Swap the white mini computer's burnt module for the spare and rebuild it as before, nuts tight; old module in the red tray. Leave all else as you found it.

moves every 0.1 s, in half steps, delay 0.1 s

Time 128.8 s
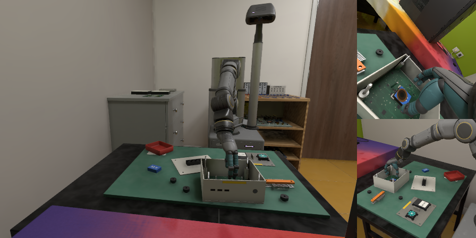C512 R539567384500600500493500400056t513505605i520573605m506574605e561488478

R500500500
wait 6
R500506500t500504500i500495500m500495500
R500514502500502498500
R500526502t500504500i500495500m500495500
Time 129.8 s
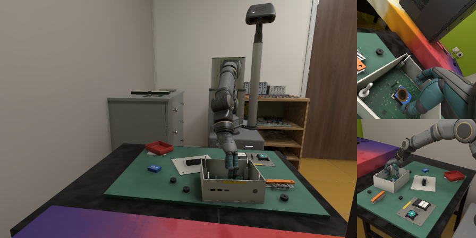C512 R539567384500600500493500400052t513507605i520571605m506571605e561488478

R498534500t500504500i500497500m500496500
R498540500500502500500t500501500i500499500m500499500
R498542500t500508499i500496500m500496499
R500538500t500501500i500499500m500499500
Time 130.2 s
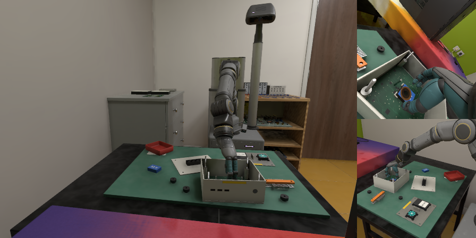C512 R539572384500600500492500400044t513510605i520567605m506567605e560490476

R500528500t500508499i500495499m500495499
R500518500t499498500i500501500m500501500
hold
hold
